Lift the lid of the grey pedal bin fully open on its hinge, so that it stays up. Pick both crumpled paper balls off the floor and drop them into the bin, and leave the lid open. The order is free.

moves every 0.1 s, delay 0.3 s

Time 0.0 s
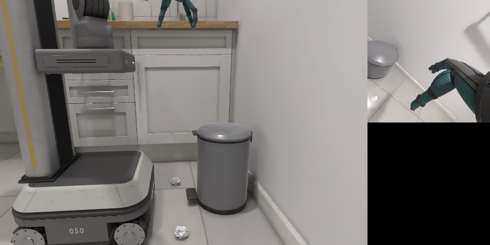C514 R493466422500600500600500507080t513490603i518589604m503590605e420376461

hold
R500501500
R500504500e500504500
R501509500e500509500
R501514500e500515500
R501519500e500520500
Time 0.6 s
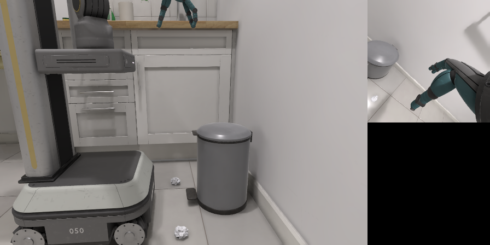C514 R493467422500600500600500507080t513490603i518589604m503590605e420376461

R500523500e500524500
R500528500e501526499
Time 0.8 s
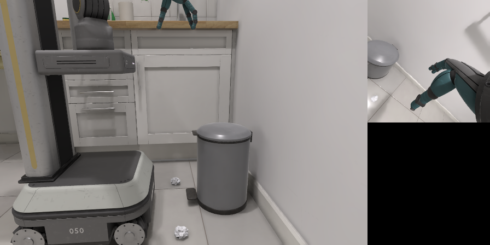C514 R493469422500600500600500507080t513490603i518589604m503590605e420378461

R500533500e503527497
R501532500e502527498
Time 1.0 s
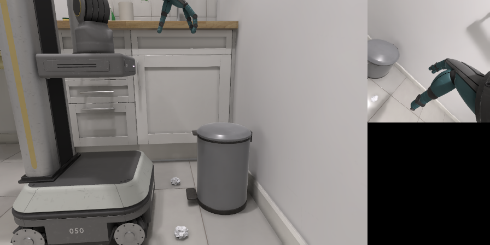C514 R493472422500600500600500507080t513490603i518589604m503590605e420381461

R501531500e502528498
R501528499e500528500
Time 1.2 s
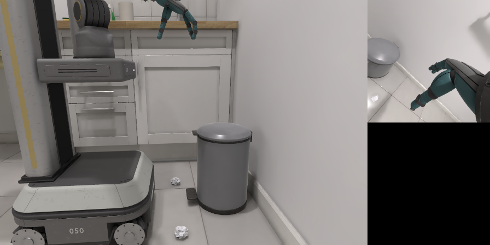C514 R493477422500600500600500507080t513490603i518589604m503590605e421385461

R500528499e500528500
R500527499e499528501
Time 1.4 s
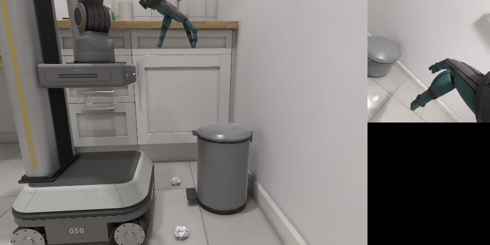C514 R493482422500600500600500507080t513490603i518589604m503590605e421390460

R500527500e499528501
R501528500e500528500
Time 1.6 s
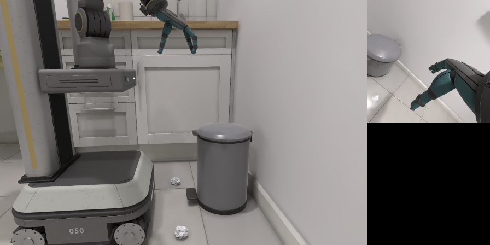C514 R493487422500600500600500507080t513490603i518589604m503590605e421394460

R501528500e500528500
R501529500e501528500
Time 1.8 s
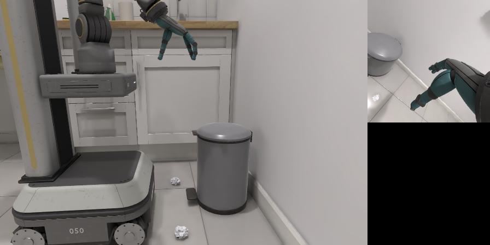C514 R493491422500600500600500507080t513490603i518589604m503590605e421399460

R500528500e500528500
R500527500e500528500
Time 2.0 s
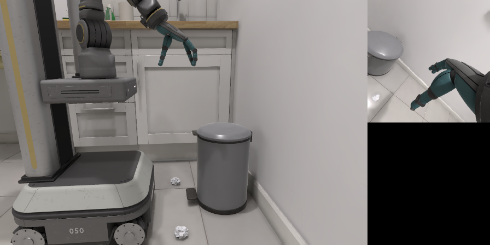C514 R494497422500600500600500507080t513490603i518589604m503590605e421403460

R500527500e499528500
R500528500e500528500
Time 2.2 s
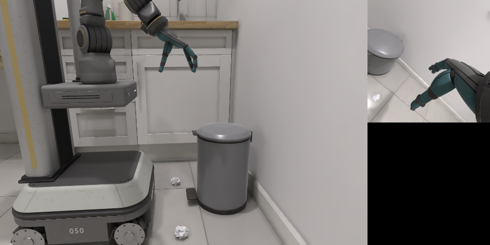C514 R493500422500600500600500507080t513490603i518589604m503590605e421408460

R500528500e500528500
R500527500e500528500
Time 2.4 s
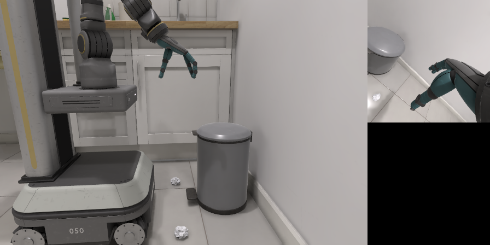C514 R493505422500600500600500507080t513490603i518589604m503590605e421412460

R501526500e500528500
R501527500e500528500
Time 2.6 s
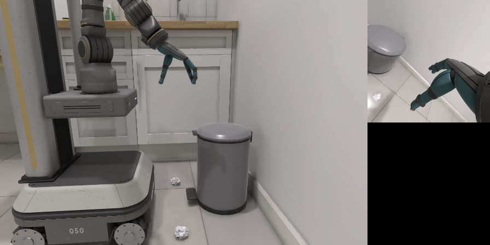C514 R493509422500600500600500507080t513490603i518589604m503590605e421417460

R501528500e500528500
R500529500e501528500
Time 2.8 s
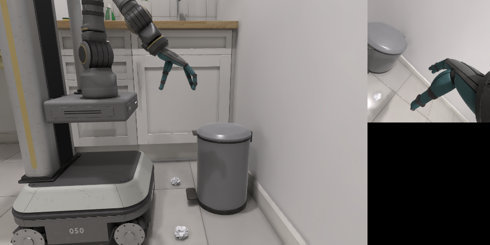C514 R493513422500600500600500507080t513490603i518589604m503590605e421421460

R500527500e500528500
R500527499e500528500
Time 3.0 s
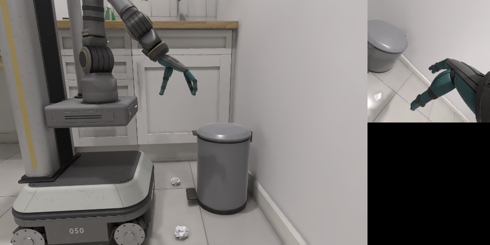C514 R494518422500600500600500507080t513490603i518589604m503590605e421426460

R500527500e500528500
R500528500e500528500
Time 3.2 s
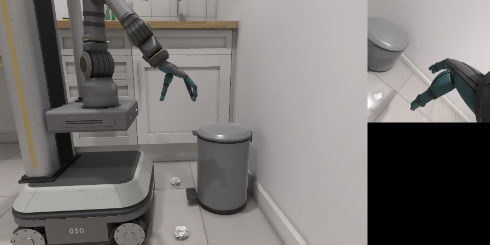C514 R493523422500600500600500507080t513490603i518589604m503590605e421430460

R500528500e500528500
R501528500e500528500
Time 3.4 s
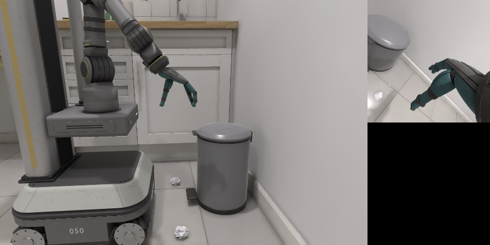C514 R493527422500600500600500507080t513490603i518589604m503590605e421434460

R501527500e500528500
R501527500e500528500
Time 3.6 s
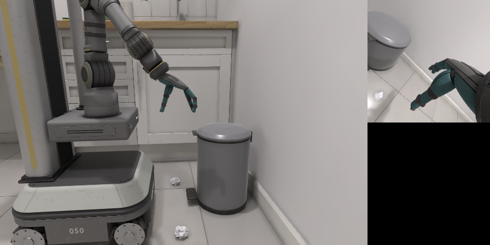C514 R493531422500600500600500507080t513490603i518589604m503590605e421439460

R500525499e499528501
R500521499e497528503
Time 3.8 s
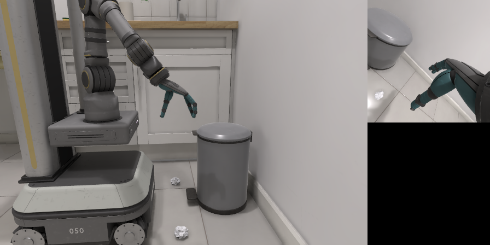C514 R493536422500600500600500507080t513490603i518589604m503590605e421443460

R500516500e497522503
R500511500e498515502
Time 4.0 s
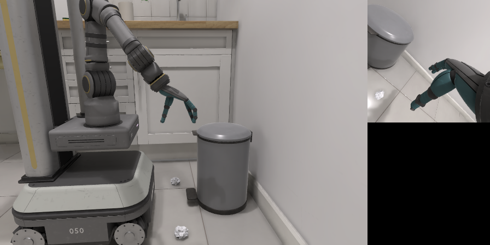C514 R494540422500600500600500507080t513490603i518589604m503590605e421448461

hold
hold
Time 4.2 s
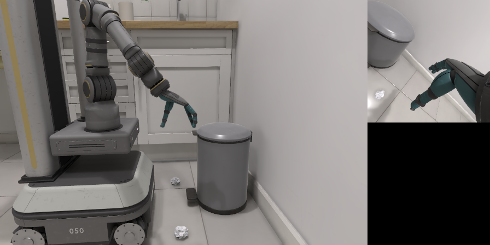C514 R493543422500600500600500507080t513490603i518589604m503590605e420452461

hold
hold
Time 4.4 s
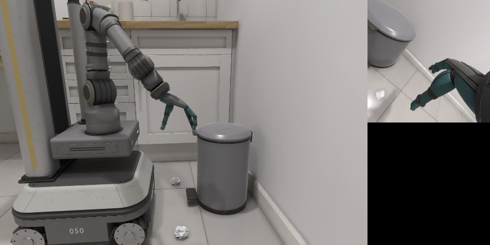C514 R493544422500600500600500507080t513490603i518589604m503590605e420454461

R505503505500497498500t500504501i500497501m500496500
R511506511501494495500t500509501i500491501m500491500
R518509519501489491500t500511501i500489501m500488500
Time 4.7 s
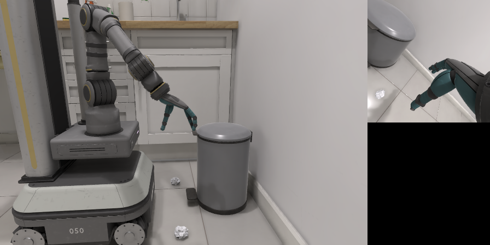C514 R493544422500600500600500507080t513490603i518589604m503590605e420454461

R523511525502486488500t500513500i500488500m500488500
R526512530503483485500t500511500i500490500m500488500
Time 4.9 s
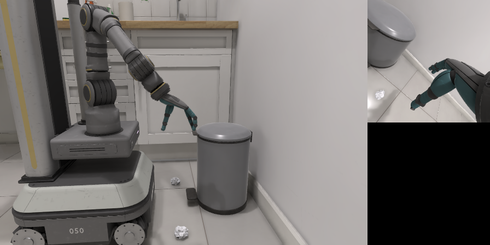C514 R495545423502600500600498510079t513493604i518585605m503586605e421454461

R527513533504482484500t500504500i500498500m500498500
R525513535505481483500t501520498i500487499m500492499
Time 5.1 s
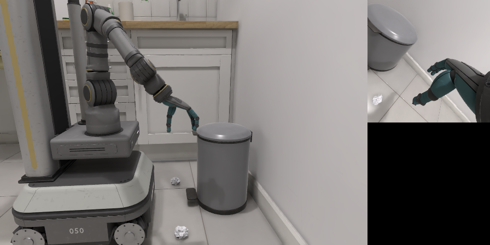C514 R498546427508600501598492517064t513501605i518577606m503578605e423454459

R523512537505480483500t500503500i500497500m500496500
R519511540506480484500t500501500i500500499m500499500
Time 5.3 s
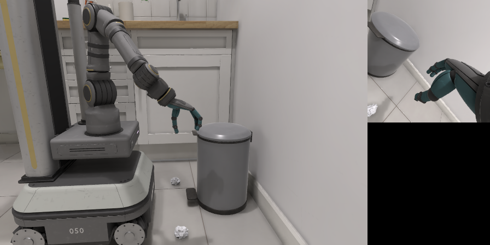C514 R503548432516599505595484526053t513506605i518573606m503573605e426455457

R516510541507481484500i500502500m500499500
R511509543509481485500
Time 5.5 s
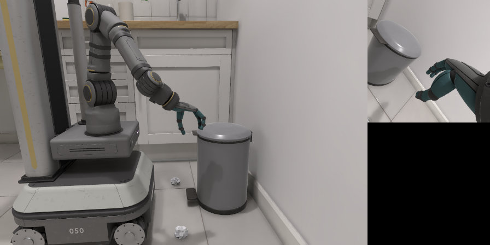C514 R507550438524597510590474535040t513515604i518567605m503569605e429456454

R507509544509481485500m500499500
R502508545510480486500
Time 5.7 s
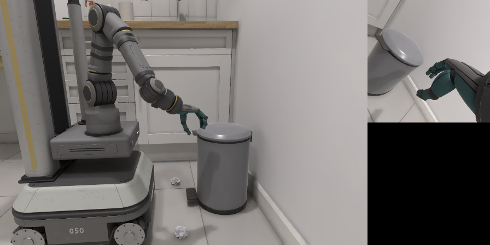C514 R510552445530594516583466544046t513511605i518570605m503570605e433457451

R498507545511480486500
R493506544512480487500
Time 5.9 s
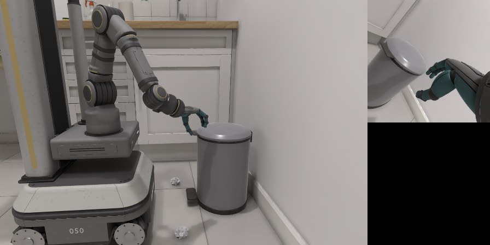C514 R511553452536590524575457550046t513510605i518569605m503569605e437459449

R489506544512480488500
R485505543513481489500
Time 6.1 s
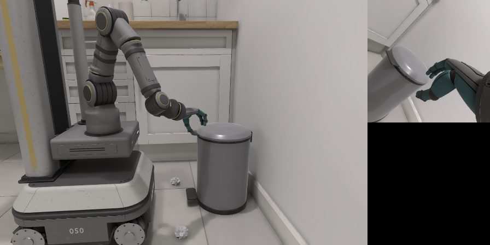C514 R511554461540584536563446556046t513510605i518569605m503569605e441461446

R482505542513480489500
R481507540514480490500
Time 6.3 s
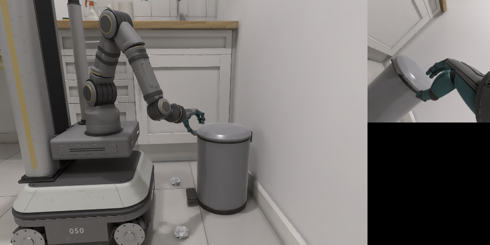C514 R510555467541580543555440558046t513510605i518569605m503569605e445464443

R482511536514481491500
R488518529514482492500
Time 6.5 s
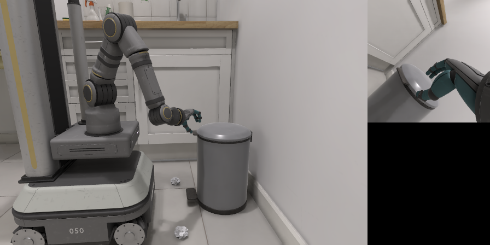C514 R507556474541575553545433559046t513510605i518569605m503569605e448467441

R494524520513484494500
R500526512510487495500
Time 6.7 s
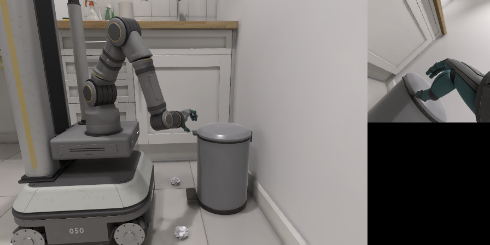C514 R503557482537566565533425558046t513510605i518569605m503569605e453471438

R502524507507491497500
R503517503504495498500
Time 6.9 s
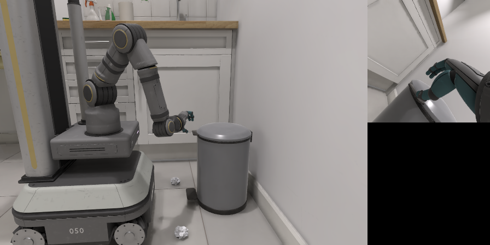C514 R502560485534562571527421555046t513510605i518569605m503569605e458478435

R502510501
R501504500501499500500
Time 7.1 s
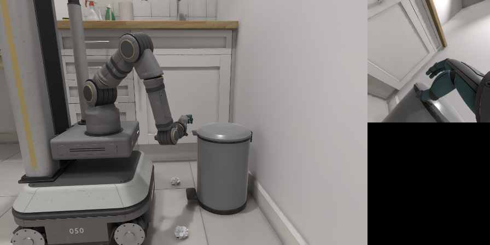C514 R503565487531557577521418553046t513510605i518569605m503569605e462484433

hold
hold
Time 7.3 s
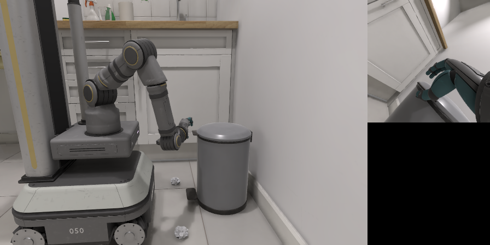C514 R503566487530556577520417552046t513510605i518569605m503569605e464487432

hold
R507503507
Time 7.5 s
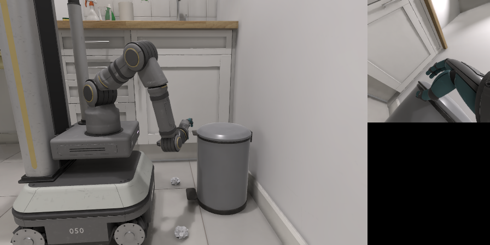C514 R503566487530555578520417552046t513510605i518569605m503569605e464488432

R514506513
R520506517
R522503515
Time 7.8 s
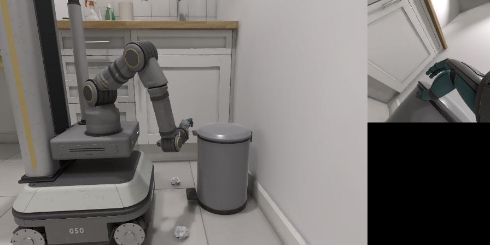C514 R503566487530555578520417552046t513510605i518569605m503569605e464488432

R518495510
R513488506
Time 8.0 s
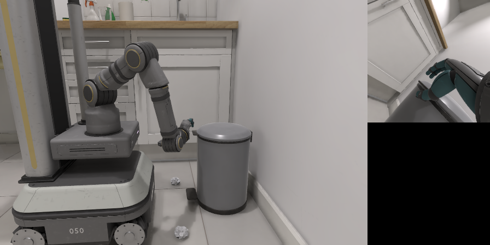C514 R505568489530555578520417552046t513510605i518569605m503569605e466490433

R508477503
R505468501501501499500
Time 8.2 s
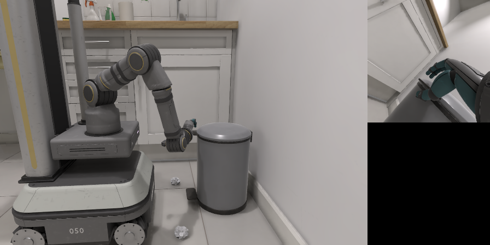C514 R509568492529555578520417552046t513510605i518569605m503569605e467490434

R506456500503503499500
R508447500504505498500t498502500
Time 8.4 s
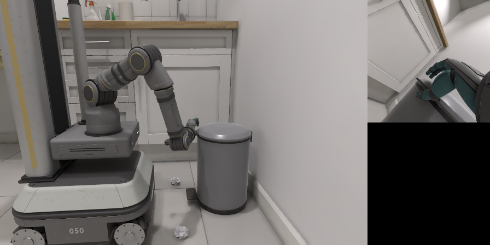C514 R511565493530556578520417552047t514509605i518569605m503569605e467488435

R513439500505506498500t497502500
R518434500506507497500
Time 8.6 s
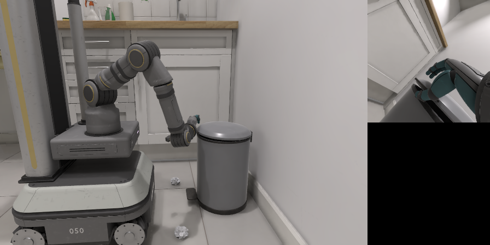C514 R512559493531555578520416551048t515508605i518569605m503569605e464484436

R525432500507508496500t497503500
R530432501507508496500
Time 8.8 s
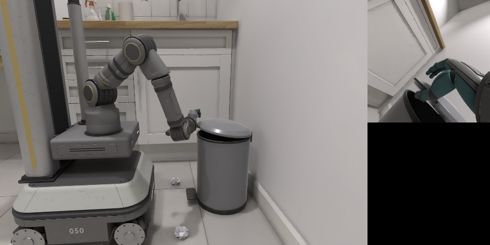C514 R513550493534553578521415548048t514508605i518569605m503569605e460478437

R536435501507508496500
R542439501507508496500
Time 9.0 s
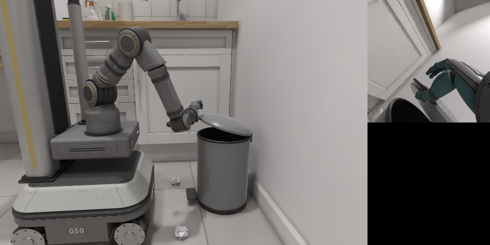C514 R516542493537550578522414546047t513509605i518569605m503569605e455472440

R548444502507509496500t500502500
R552448502507509496500
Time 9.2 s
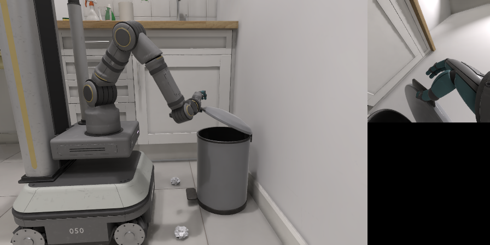C514 R522528493542546578522411540047t511509605i518569605m503569605e452469442

R557453502507509495500
R561458503507509495500t500503499
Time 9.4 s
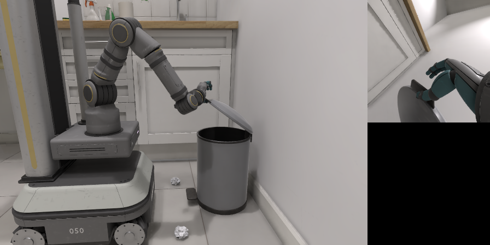C514 R528521493545543578522410537047t511509605i518569605m503569605e451467444

R565465503507509495500
R567472503507509495500t501502499
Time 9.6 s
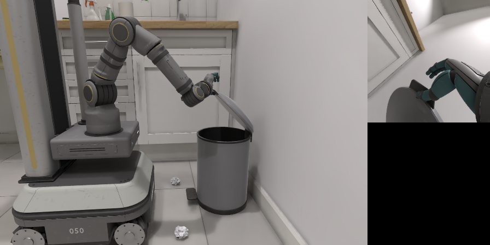C514 R536513493550539577521408533047t512509605i518569605m503569605e452467445

R566480503505508496500
R562486503504506497500t500501500
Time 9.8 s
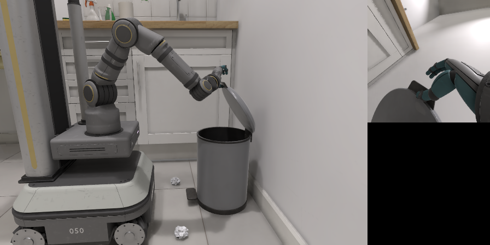C514 R546506494554535576520406529045t512511604i518569605m503569605e456470445

R554492503502504498500t500500501
R545497503t500499501
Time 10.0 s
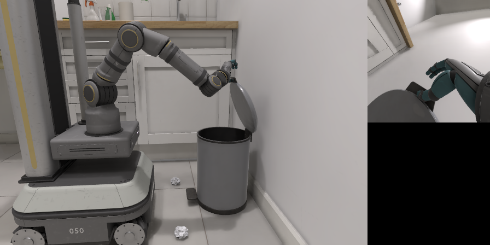C514 R557502495559531575519405524045t513511604i518569605m503569605e461475445

R534500502
R524502502
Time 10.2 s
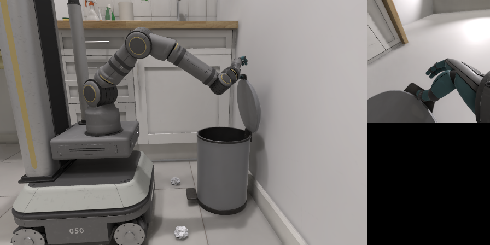C514 R569499495561528574518404521045t513511604i518569605m503569605e466480446

R514501501
R507501500500501500500
